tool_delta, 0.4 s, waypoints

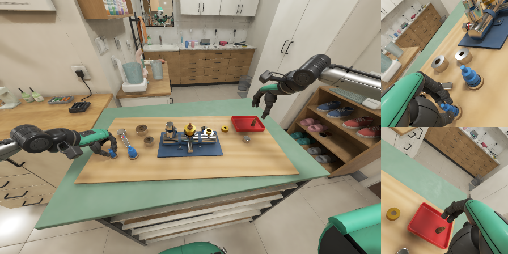R 297 298 448, 0 100 1, -1 -1 100, 68, tips 15 5 124, 24 88 125, 7 88 125, -10 41 66, -21 39 60. L -312 415 315, 4 100 9, -41 9 -91, 8, tips 15 -33 125, 24 -57 126, 6 -56 126, -10 -40 66, -22 -39 60. Base. Head -11 36. Camera 1334, 1 67 75, 100 -2 0

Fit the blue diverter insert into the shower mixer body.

R500500501500500500500t500500500i500500500m500500500r500500500l500500500 L503494470500500500492t501489496i499506497m499507496r500500496l501500496 B500500500
